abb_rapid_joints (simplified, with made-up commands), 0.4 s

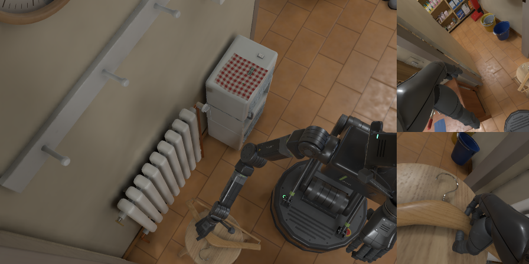R joints 21 36 -25 59 20 -29 35, 495 -447 457, 0 0 -100, 94 -33 0, 20, tips 17 22 107, 17 72 107, 6 44 68, -10 40 61, -21 40 55. L joints 170 -9 -103 28 126 -115 40, 360 -27 1393, -9 0 -100, -100 0 9, 96, tips 15 12 123, 21 -106 124, 4 -106 125, -13 -107 122, -28 -104 102. Torso joints 191. Camera 661 -285 2447, -28 -22 -93, -52 85 -5
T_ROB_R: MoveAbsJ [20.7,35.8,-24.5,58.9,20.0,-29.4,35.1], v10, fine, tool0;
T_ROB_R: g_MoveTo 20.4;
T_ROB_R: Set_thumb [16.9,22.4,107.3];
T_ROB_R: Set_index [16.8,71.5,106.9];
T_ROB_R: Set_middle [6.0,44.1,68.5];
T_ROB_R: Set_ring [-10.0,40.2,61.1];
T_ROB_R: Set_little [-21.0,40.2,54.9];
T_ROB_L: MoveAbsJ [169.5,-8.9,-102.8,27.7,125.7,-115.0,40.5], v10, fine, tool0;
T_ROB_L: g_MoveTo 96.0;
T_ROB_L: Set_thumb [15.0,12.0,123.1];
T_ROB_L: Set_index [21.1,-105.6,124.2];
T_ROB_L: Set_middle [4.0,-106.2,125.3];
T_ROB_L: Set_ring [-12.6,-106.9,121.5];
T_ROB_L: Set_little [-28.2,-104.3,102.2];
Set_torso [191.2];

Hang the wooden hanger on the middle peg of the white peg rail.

T_ROB_R: MoveAbsJ [15.4,42.8,-20.0,78.0,20.4,-41.9,39.5], v200, fine, tool0;
T_ROB_R: g_MoveTo 5.5;
T_ROB_R: Set_thumb [17.9,39.4,100.1];
T_ROB_R: Set_index [19.2,56.9,101.4];
T_ROB_R: Set_middle [6.0,44.2,63.6];
T_ROB_R: Set_ring [-9.9,41.2,56.5];
T_ROB_R: Set_little [-21.4,41.2,51.6];
T_ROB_L: MoveAbsJ [169.5,-8.8,-102.8,27.9,125.7,-115.0,40.6], v10, fine, tool0;
